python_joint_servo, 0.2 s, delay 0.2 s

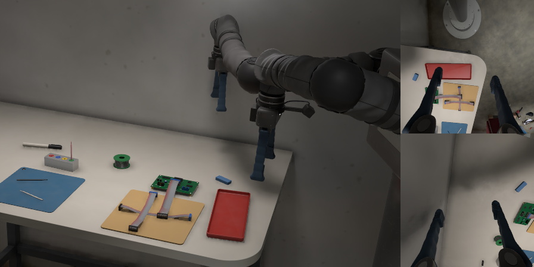R joints 82 2 80 88 55 124 48, 441 -615 178, 0 0 -100, 0 100 0, 124. L joints 111 13 -104 107 -100 91 -141, 415 -29 219, 0 0 -100, 40 92 0, 124. Camera 774 1304 859, -13 -91 -38, -99 11 7
right.servo_j([1.439, 0.042, 1.395, 1.529, 0.953, 2.171, 0.836])
right.gripper.move(0.124)
left.servo_j([1.935, 0.232, -1.808, 1.875, -1.740, 1.587, -2.463])
left.gripper.move(0.124)

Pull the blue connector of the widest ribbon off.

right.servo_j([1.422, 0.015, 1.359, 1.531, 0.951, 2.201, 0.945])
right.gripper.move(0.106)
left.servo_j([1.937, 0.253, -1.815, 1.880, -1.740, 1.587, -2.480])
